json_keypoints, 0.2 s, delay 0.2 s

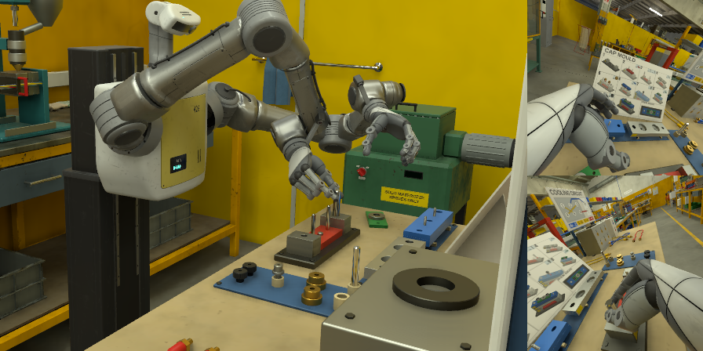R 551 -71 97, 81 -7 -58, -9 -100 1, 4, tips 16 36 134, 17 63 136, 7 48 68, -11 47 60. L 627 55 181, -1 -82 -58, -100 2 0, 71, tips 12 -7 134, 25 -94 136, 7 -95 135, -11 -95 131. Base. Camera 963 -1408 484, -39 89 -24, 91 41 3
{"right": {"points": [453.5, -61.6, 166.2, 552.3, -58.8, 97.1, 550.2, -82.4, 97.2], "thumb": [16.1, 35.7, 134.0], "index": [17.4, 62.7, 135.7], "middle": [6.8, 48.4, 67.5], "ring": [-11.0, 47.0, 60.3]}, "left": {"points": [628.9, 152.8, 250.2, 582.0, 55.5, 181.0, 672.9, 53.9, 181.4], "thumb": [11.5, -7.4, 133.5], "index": [25.2, -94.2, 135.5], "middle": [6.7, -94.8, 135.3], "ring": [-11.3, -95.1, 131.5]}, "base": [0.0, 0.0, 0.000]}

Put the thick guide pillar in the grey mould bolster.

{"right": {"points": [454.1, -61.4, 172.9, 552.9, -57.1, 103.6, 550.5, -83.5, 103.7], "thumb": [16.0, 33.8, 134.0], "index": [17.1, 64.9, 135.7], "middle": [6.8, 48.5, 67.5], "ring": [-11.0, 46.3, 60.4]}, "left": {"points": [629.1, 152.7, 250.3, 582.1, 55.5, 181.1, 673.0, 53.8, 181.3], "thumb": [11.9, -7.4, 133.6], "index": [25.2, -94.0, 135.6], "middle": [6.7, -95.1, 135.3], "ring": [-11.3, -94.9, 131.5]}, "base": [0.0, 0.1, 0.000]}
